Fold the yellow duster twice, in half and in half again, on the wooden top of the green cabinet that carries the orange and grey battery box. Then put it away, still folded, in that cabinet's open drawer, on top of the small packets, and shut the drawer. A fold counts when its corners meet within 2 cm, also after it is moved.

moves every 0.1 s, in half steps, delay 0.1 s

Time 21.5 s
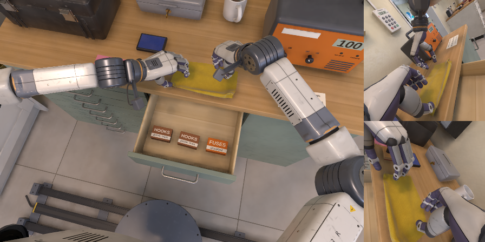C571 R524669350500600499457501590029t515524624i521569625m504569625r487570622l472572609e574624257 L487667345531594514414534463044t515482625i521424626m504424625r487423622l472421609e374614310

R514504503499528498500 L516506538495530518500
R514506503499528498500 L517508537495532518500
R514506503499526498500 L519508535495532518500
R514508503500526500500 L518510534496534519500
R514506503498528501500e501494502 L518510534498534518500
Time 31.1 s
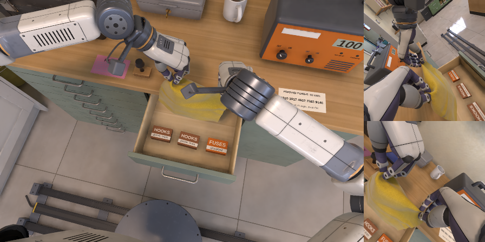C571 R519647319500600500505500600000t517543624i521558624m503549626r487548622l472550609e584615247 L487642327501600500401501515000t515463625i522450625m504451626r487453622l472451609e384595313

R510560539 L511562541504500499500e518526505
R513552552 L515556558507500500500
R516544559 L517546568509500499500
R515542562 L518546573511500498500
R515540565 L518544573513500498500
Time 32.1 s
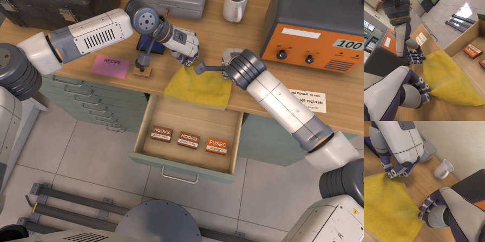C571 R526671350500600499505501600000t517543624i521558624m503549626r487548622l472550609e574625257 L495669361504598517401501516000t515463625i522450625m504451626r487453622l472451609e403612315

R518530573 L519540574518500498500
R517528568 L519540571516500499500
R515528562 L518536565515498497500
R515524558 L515530558513498498500
R511520545 L510522547511500498500
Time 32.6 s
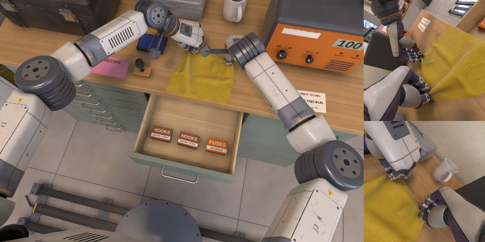C571 R530678365500600499505501600000t517543624i521558624m503549626r487548622l472550609e565627265 L499677378506596529401501515000t515463625i522450625m504451626r487453622l472451609e416619313

R508512533 L510514532
R504506517 L504510517503500501500
R502504506
hold
hold
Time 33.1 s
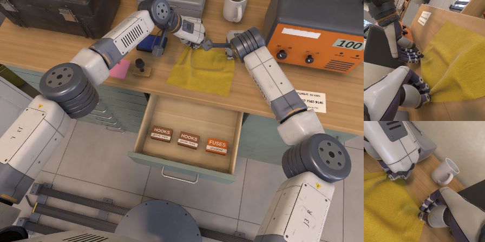C571 R532680371500600500505500600000t517543624i521558624m503548626r487548622l472550609e560627269 L501679383506595532401501516000t515463625i522451625m504451626r487453622l472451609e430620309

hold
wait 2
R501504504t499505498i499500500m501499498r500502500l500502501 L497508502t501490497i499504499m500501499r500498500l500498500
R503504508t498494500i500506501m500509500r499512501l498509502 L495508503t501501499i500494501m500490500r499488501l498490501
R501504509t498480500i500514501m500520500r499523502l499520501 L493508504t500514499i499480501m500477501r499478501l498479501
R502504511t498474501i500516501m500524501r499525501l500522500 L491508504t500520499i501475500m500476501r499476501l500477500
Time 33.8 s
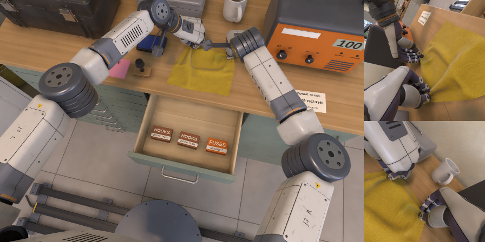C571 R532680371501600500505500600000t517542624i521562625m504552625r487555622l471556611e559627270 L501679384506594532401501516000t515463625i522449625m504446626r487446622l471445610e429620309

R501504509t499479500i500514500m501519499r501515499 L492506503i500477500m500486499r501485499
R503504508t500487500i500510500m501517499r501508498l501508499 L496506501i499478499m500492499r501491499l501490499
R503504508i500507500m501513499l501506499 L496506501i499483499r501495499l501494499
R503502508t500496500m500507500l501504499 L494506502i499486499
R502502506t500497500i500504500m500499501r500501500 L494504502l501498500
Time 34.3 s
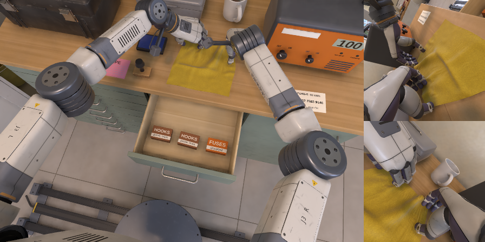C571 R532680373500600500505500600046t515517624i521577625m505579625r487576622l472576610e558627270 L499680384506594532401501516044t515482624i520422624m504425626r487425622l471423609e427620310

R502502506m499495501 L494502502i500497500
R503502508t500505500i500499500m500501501r500499500l500498500 L494502502i500504501
R501504509t500510499i500495500m500501500 L494502502t501499500i501501501m500501499r500503500l500503500
Rt500510499 L494502502t501494499i501504501m500502499
Rt500507499i500496500r500498500l500499500 L492504503t501492499i501505501m500503499
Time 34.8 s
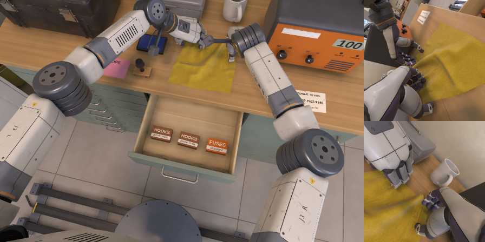C571 R533680375500600500505500600044t515519624i521578625m504579625r487576622l472577609e557627272 L498680384506594532401501516047t515482624i520415624m504424625r488423622l472422609e425621311

Ri500497500m500499500r500497500l500498500 L492504503m500502500
R500498500t500501500r500497500l500497500 L491500501498498501500i500506500r500501500l500501500
R500478500t500499501 L492480498494494502500t499507501i500507500m500497500r500497500l500497500e476482507
R502458499r500498500e513474501 L493458493489488502500i501508500m500497500e467468512
R500454493t500492501i500503500m500498500r500504500l500505500 L492452488488476501500i500504500
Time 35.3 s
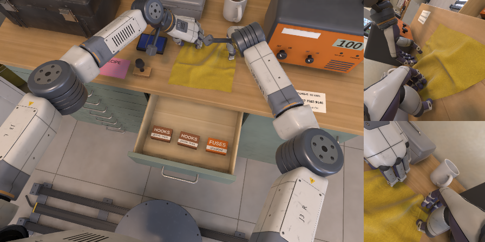C571 R533679375500600500505500600035t515526624i521573625m504579625r487573622l472574609e557626272 L496679384505595531401501514037t515476623i521421625m504427625r488426622l472424609e422620312

R500466486l500505500 L490464482488468501500i500501500
R497482485 L489478483488464501500
R499488488t500497500 L490486485488462501500
R499490488 L491488487489460498500
R499490484 L490486485489462498500
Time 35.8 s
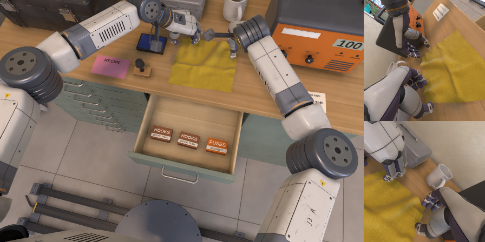C571 R532671372501600500505500600043t515518625i521576625m504577625r487576622l472579609e561622270 L493670380497598520401500483043t514482624i521424625m504424625r488423622l472421609e409611315

R500490483 L487486485491462497500e475460505
R499490484 L488486486491462497500
R499492484 L489490488491460497500
R499498484 L491496487489462495500
R500500483 L492500488492462496500
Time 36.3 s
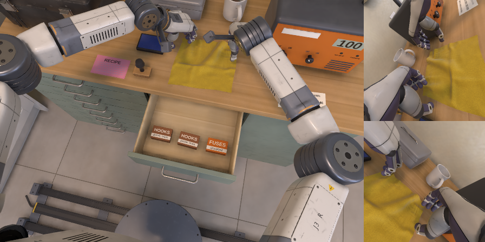C571 R532668368500600500505500600044t515517624i521576625m504577625r487576622l472579609e564622267 L490667376494599512411500455043t514482624i521424625m504424625r488423622l472421609e404603316

R499502481 L494504487494460494500
R501504480 L497506488494460494500
R500506483 L496508491494462494500
R499506481501500502500 L496508491497462495500e507484500
R500506483 L495510489497460495500e509482499
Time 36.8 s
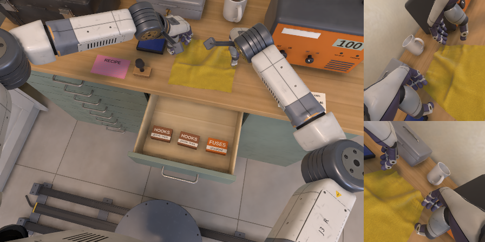C571 R532669363501600500505500600044t515517624i521576625m504577625r487576622l472579609e568623264 L488668373497600504432501427043t514482624i521424625m504424625r488423622l472421609e403598316

R499506481 L497508488496460493500
R499506481 L495508489496464493500
L497506495498476497500
hold
hold
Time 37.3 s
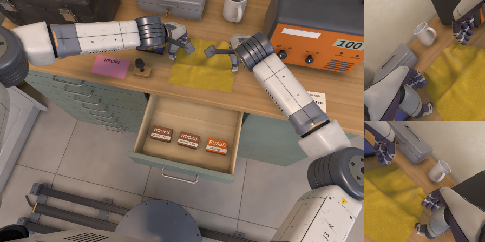C571 R532670359500600501505499600044t515517624i521576625m504577625r487576622l472579609e571624261 L487670371500600501457501410043t514482624i521424625m504424625r488423622l472421609e404596316

hold
hold
R502516511499496498500t500503500i500499500r500496500l500496500 L506516501500496500500t501498500r500504500l500504500
R503532519497492499500t500507499i500497500m500499500 L511532502498492501500t501493499i500503500m500501500
R503542522497492499500t500502500i500499500m499500500r500497500 L511542502497492502500t501498500i500501500m500500501
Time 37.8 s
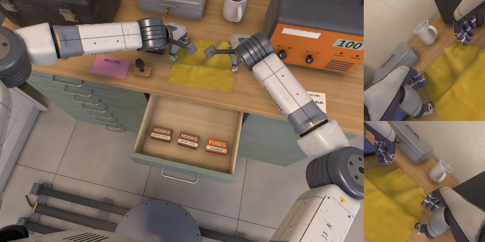C571 R532672360500600500503500600042t515519624i521576625m504577625r487575622l472577609e570624261 L488672371500600501459501409042t515482624i521424625m504424625r488425622l472423609e405597316

R504538517498494501500t500505499i500497500m500498500 L508538504498494501500t500495500i500503500m500501500
R501530509500496500500t500499500i500499500m500500501 L504532502t500501500i500500501m500500501
R501520502t500505499i500497500m500499500 L500522500t500496500i500502500m500501500e510510501
R499512498t500499500i500499500 Lt500499500i500501500r500504500l500504500e504498499
Rt500504500i500498500m500498500r500496500l500496500 Lt500495499i500503499m500502499
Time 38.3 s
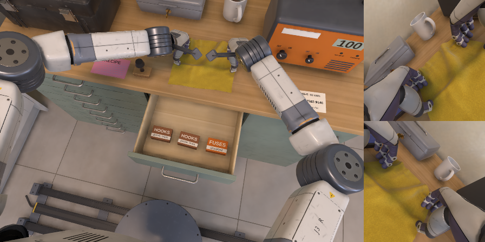C571 R533680363500600499499501600035t515524624i521572625m504575625r487573622l472575609e567628263 L489680371500600500463500407035t515477624i521427625m504425625r488427622l472425609e410602315

Rt500505500i500497500m500498500 L500506500t500494499i500503499r500504500l501504500
Rl500496500 Lt500495500m500502500
Ri500497500m500498500r500497500l500497500 Lt500498500
Rt500501500m500498500r500497500l500497500 Lr500501500l500501500
Rt500502500i500497500m500497500r500497500 Lt500498499i500502500m500502500r500502500l500502500
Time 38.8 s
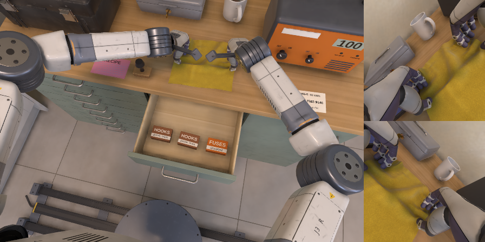C571 R533680363500600500499500600027t515529624i521569625m504572625r487567622l472569609e567628263 L489680371500600500463500407027t515471623i521430624m504427625r488432622l473430609e410601315

Rt500503499i500497499l500498500
Rt500504499i500496499m500498500r500498500l500498500
Rm500498500l500498500 Lt500499500i500502500
hold
Rr500499500 Lm500501500r500501500l500501500
Rt500501500i500499500m500499500l500499500 Lt500499500
Rt500503500i500498500m500499500 Lt500497500i500502500m500502500
Rt501507499i500496500m500498500r500499500 Lt500494499i500504500m500502500l500501500
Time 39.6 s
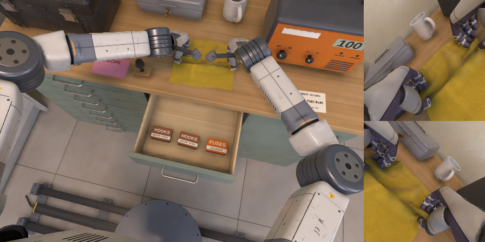C571 R533680363500600500499500600019t515532623i521565624m504569624r487564622l472566609e567628263 L489680371500600500463500407023t516469623i521433624m504430624r488434622l473432609e410601315

Rt501507498m500498500l500499500 Lt500493498m500503500r500501500
Rt500506498i500496499m500497500r500498500l500498500 Lt500494498i500504499m500503500r500502500l500502500
Rt500504499i500496499m500497500r500498500l500497500 Lt500496499i500504499r500503500l500502500
Rr500498500 Lm500502500l500502500
Lt500498500l500502500
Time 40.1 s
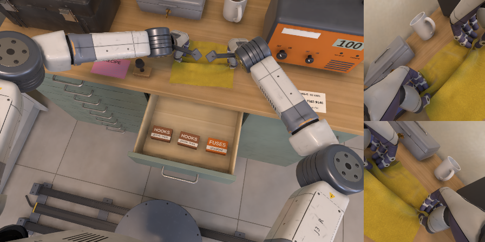C571 R533680363500600500499501600007t516540621i521560624m504565624r487562622l472564609e567628263 L489680371500600500463500407010t516461621i521438624m504434624r488436622l473434609e410601315

Rt500502500i500498500m500499500r500498500l500499500 Li500501500m500502500r500501500l500502500
Rm500499500l500498500 Lt500498500i500501500r500501500
Rm500499500r500498500 Li500502500r500502500l500501500
Rt500502500i500498500m500498501 Lt500498500m500501500l500501500
Rt500502499r500498500l500499500 Li500502500r500502500l500502500
Rt500503499i500497499m500498500l500499500 Lm500501501
Rt500503499i500497499r500498500l500498500 Lt500498500i500502500m500501501l500502500
Rm500499500 Lm500502501r500501500
Li500502500r500502500
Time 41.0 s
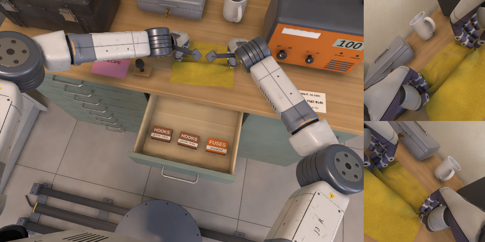C571 R533680363500600499499501600001t516543621i521557624m504561624r487557622l472559609e567628263 L489680371500600500463500407001t516457621i521442624m504439624r488441622l472439609e410601315

Lt500498499i500502500m500502500l500502500
Rt500503499 Lt500497499i500503500r500502500
Lm500501500l500502500
Lr500501500
R501500502m500499500 L500502500i500503499m500501500r500501500l500501500
R502480499 L500482500t500496499r500501500
R503454498503502501500i500496499 L502456499502500499500m500501500r500501500
R506432494e518470495 L503432498503502498500r500501500l500501500
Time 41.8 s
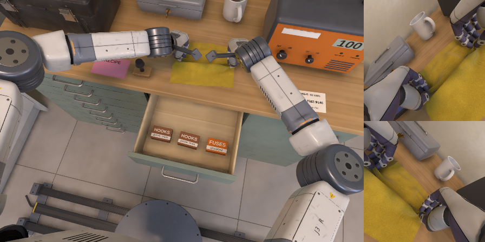C571 R533678363500600499499501600001t516543621i521557624m504560624r487557622l472559609e568626263 L489678371500600500463499407000t516457621i521443624m504441624r488444622l472442609e409599315

R507424488502504499500r500499500l500499500e520462494 L504422495502504499500i500504499m500501500r500501500
R507422486500506500500t500504499 L507420496500506500500t500496499
R507428486500506500500 L509426496500506500500
R507438488500504500500 L508440494m500501500r500501500l500501500e497466495
R506450491500504500500m500499500 L508450494500504500500t500495498i499505498e499470496
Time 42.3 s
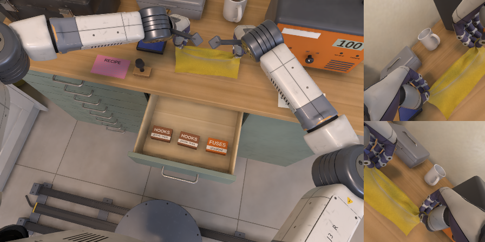C571 R535659360500600501504499600001t516543622i521557624m504560624r487556621l472558609e572618261 L491659370500600501459501409000t516456622i521443625m504442624r488445622l472443609e406590315

R504470495i500496499 L505472497m500501500
Lr500501500
Rt500505499r500499500l500499500
Ri499495499m500498500
L500500500
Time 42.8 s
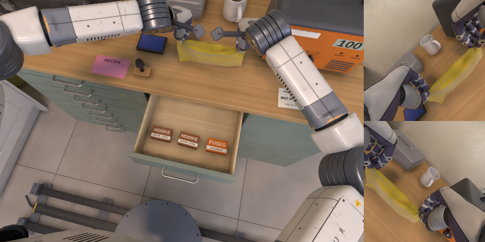C571 R535654359500600501505499600000t516543622i521557625m504560625r487555622l472557609e572616261 L492654370500600501458501409000t515456622i520442625m504443624r488446622l472444609e406588314

Rt500505498r500499500l500499500
Rt500506498i500494498m500497499r500498500l500498500
hold
hold
Rt500507498i500493498
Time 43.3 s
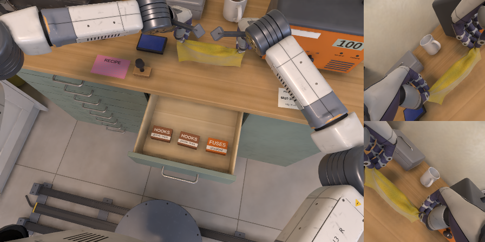C571 R535654359500600501505499600000t516543622i521557625m504558625r487554622l472555609e572616261 L492654370500600501458501409000t515456622i520442625m504443624r488446622l472444609e406588314

hold
hold
Rm500497499r500499500l500499500
Rt500508497
hold
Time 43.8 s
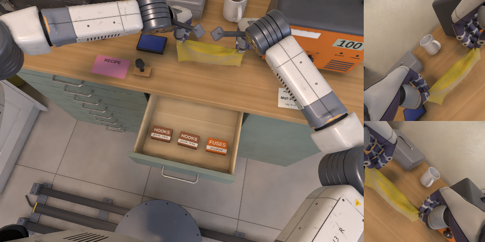C571 R535654359500600501505499600000t516543623i521557625m504558625r487553621l472555609e572616261 L492654370500600501458501409000t515456622i520442625m504443624r488446622l472444609e406588314

hold
R499506498 L497502488
R498512497 L495506475498500501500
R497520492502500499500 L492512467
R498524489507500500500 L493516468
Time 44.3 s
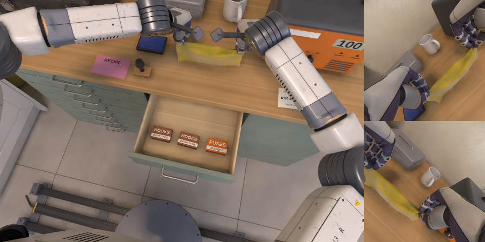C571 R535655359500600501505499600000t516543623i521557625m504557625r488552621l472554609e573617261 L491655366500600500458500409000t515456622i520442625m504443624r488446622l472444609e404587314

R498524487509500499500 L494522480
R498520482510500501500 L498524494
R497518481510500501500 L502524511
R496516483510500501500 L506522523e516514502
R497514488509500499500 L508520526503500498500e516514502
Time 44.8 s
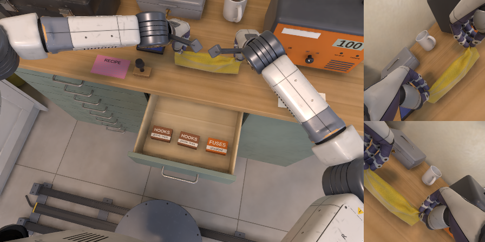C571 R534661355501600508505492600000t516543623i521557625m504557625r488552621l472554609e576621256 L490660364500600500458500409000t515456622i520442625m504443624r488446622l472444609e404589315

R498512489507500500500 L508516526507500496500e510510501
R499508491504500499500 L504510517e506508501
hold
hold
hold
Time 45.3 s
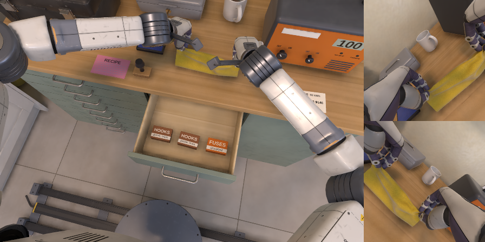C571 R534663353501599514505486599000t516543623i521557625m504557625r488552621l472554609e578623253 L492663369502600503458503409000t515456622i520442625m504443624r488446622l472444609e406592315

hold
R499506491510500501500 L496506491508500497500
R495514479522500500500 L492510477516500494500
R493526464531500499500 L489516462523500492500
R490530456535500498500 L488522453528500488500
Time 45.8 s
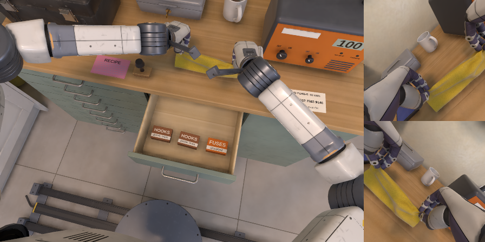C571 R533665350502597526505474596000t516543623i521557625m504557625r488552621l472554609e581627246 L490665365505599513458514410000t515456622i520442625m504443624r488446622l472444609e402592315

R489540452537500497500e519546434 L487534448529500485500e465532505
R489544452535500498500 L486538451530500484500e468544502
R489544455531498499500 L488540457527500487500e482552502
R489538459526500499500 L492540460524500489500
R492528467519500499500 L494532470518500490500
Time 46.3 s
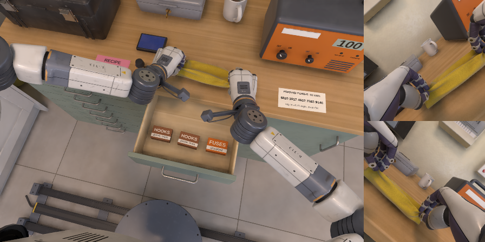C571 R530675339503585552504448585000t516543623i521557625m504557625r488552621l472554609e583639230 L488674354517592536462540417000t515456622i520442625m504443624r488446622l472444609e395603316

R495520475513500498500 L494528477513500494500
R497510485i499492497 L495518486508500497500
R496506491 L499512491504500499500
R499502496 L499506496502500499500
hold
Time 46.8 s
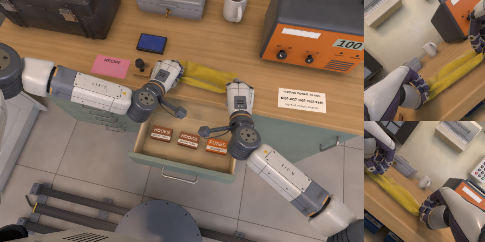C571 R529678335503582557504443582000t516543623i521557625m504557625r488552621l472554609e583643226 L487678350520588543463547420000t515455621i520442625m504443624r488446622l472444609e394609315

L500500500
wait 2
Rt500505498i500495498m500500499r500502500l500502500 L500498500t501499499i500503499m500498500r500497500l500498500
R499498498t500492501i500505500m500508501r500510501l499509501 L499498498t500512502i501493501m500490501r499488501l499489501
R498496497t499479502i500516501m500515501r500518501l499518501 L498496497t500526503i501482501m500484501r500482500l500479501
R498494494t499475502i500519501m500516501r500520500l499520500 L498494494t500529503i500478501m500481501r500480500
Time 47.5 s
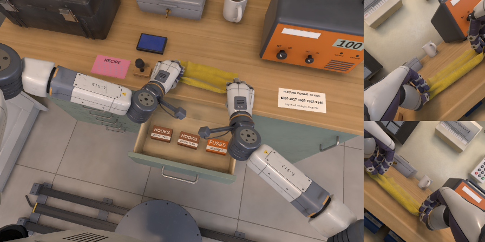C571 R529678335503582557504443582004t516541623i521558625m504561625r487558622l472560610e583643226 L487678350520588542463547420008t515461622i521439625m504437625r487439622l471437610e394609315

R498492489i500514500m500512500l501515499 L498492489i500484500m500486500l500488500
R497490485t500490500r500508499l501508499 L496492483t500511500m500492500r500490500l501492499e496490501
R492484481496494501500t500493500 L492486467502500499500t499508500e496488501
R489474483488486501500r500502500 L488476450506500498500t499506500
R486468497484476498500t500499500l500501500 L487476434513500494500t500502500
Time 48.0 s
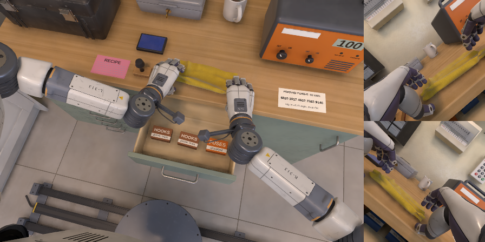C571 R528675331502583555502445583044t515517625i521576625m504576625r487576621l472578609e584641224 L486675345520588543463548420052t515487624i521420625m504420625r487420622l472418610e393607315

R486468512482468498500 L484482426519500492500t500499500e499520498
R485472520480464499500 L485490424520498491500e512526499
R487474521482466498500t500501500 L487490427522498490500e517528500
R486476522481464496500 L487492431520500491500e522534497
R485480520482464495500 L488492438519500492500
